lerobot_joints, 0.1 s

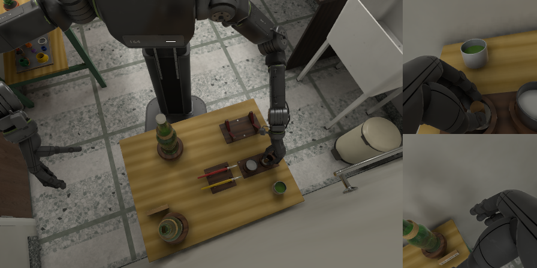R joints 80 64 -65 112 78 -65 99, 548 -188 422, 11 75 -66, 84 -42 -34, 81, tips 13 -10 103, 18 89 104, 3 90 105, -11 90 102, -24 88 86. L joints -18 47 -1 92 36 -29 57, 443 434 37, 29 -37 -88, -79 -61 0, 12, tips 13 -25 105, 20 -50 106, 5 -49 105, -8 -34 56, -18 -33 50. Torso joints 819. Base. Camera 692 121 998, -36 3 -93, 3 100 2
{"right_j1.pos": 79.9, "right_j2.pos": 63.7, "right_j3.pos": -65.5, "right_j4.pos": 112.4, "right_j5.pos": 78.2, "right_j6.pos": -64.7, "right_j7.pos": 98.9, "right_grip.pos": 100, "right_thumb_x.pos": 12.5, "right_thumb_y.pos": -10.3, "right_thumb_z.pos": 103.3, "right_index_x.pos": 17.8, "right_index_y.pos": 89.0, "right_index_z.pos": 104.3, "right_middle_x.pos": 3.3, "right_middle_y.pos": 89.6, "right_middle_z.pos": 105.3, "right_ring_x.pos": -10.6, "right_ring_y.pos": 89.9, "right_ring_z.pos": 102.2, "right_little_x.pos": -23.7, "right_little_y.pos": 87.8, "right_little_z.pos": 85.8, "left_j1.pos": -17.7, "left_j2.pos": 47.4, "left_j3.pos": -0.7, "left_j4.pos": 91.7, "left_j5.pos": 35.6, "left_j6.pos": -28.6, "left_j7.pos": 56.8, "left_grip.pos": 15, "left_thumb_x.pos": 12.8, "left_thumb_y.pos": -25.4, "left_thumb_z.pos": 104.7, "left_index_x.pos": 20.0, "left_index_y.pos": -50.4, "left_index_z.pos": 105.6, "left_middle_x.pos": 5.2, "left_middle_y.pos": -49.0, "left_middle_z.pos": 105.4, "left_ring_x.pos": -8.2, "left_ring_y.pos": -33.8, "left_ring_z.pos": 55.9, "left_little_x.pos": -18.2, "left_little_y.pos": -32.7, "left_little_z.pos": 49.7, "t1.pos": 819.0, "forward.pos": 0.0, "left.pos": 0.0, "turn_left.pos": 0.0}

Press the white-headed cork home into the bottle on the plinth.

{"right_j1.pos": 79.9, "right_j2.pos": 63.7, "right_j3.pos": -65.5, "right_j4.pos": 112.4, "right_j5.pos": 78.2, "right_j6.pos": -64.7, "right_j7.pos": 98.9, "right_grip.pos": 100, "right_thumb_x.pos": 12.5, "right_thumb_y.pos": -10.3, "right_thumb_z.pos": 103.3, "right_index_x.pos": 17.8, "right_index_y.pos": 89.0, "right_index_z.pos": 104.3, "right_middle_x.pos": 3.3, "right_middle_y.pos": 89.6, "right_middle_z.pos": 105.3, "right_ring_x.pos": -10.6, "right_ring_y.pos": 89.9, "right_ring_z.pos": 102.2, "right_little_x.pos": -23.7, "right_little_y.pos": 87.8, "right_little_z.pos": 85.8, "left_j1.pos": -17.7, "left_j2.pos": 47.4, "left_j3.pos": -0.7, "left_j4.pos": 91.7, "left_j5.pos": 35.6, "left_j6.pos": -28.6, "left_j7.pos": 56.8, "left_grip.pos": 0, "left_thumb_x.pos": 13.8, "left_thumb_y.pos": -36.6, "left_thumb_z.pos": 101.7, "left_index_x.pos": 19.0, "left_index_y.pos": -45.2, "left_index_z.pos": 104.1, "left_middle_x.pos": 5.2, "left_middle_y.pos": -46.6, "left_middle_z.pos": 103.9, "left_ring_x.pos": -8.2, "left_ring_y.pos": -33.8, "left_ring_z.pos": 53.9, "left_little_x.pos": -17.6, "left_little_y.pos": -32.7, "left_little_z.pos": 48.6, "t1.pos": 819.0, "forward.pos": -0.1, "left.pos": -0.1, "turn_left.pos": 0.0}
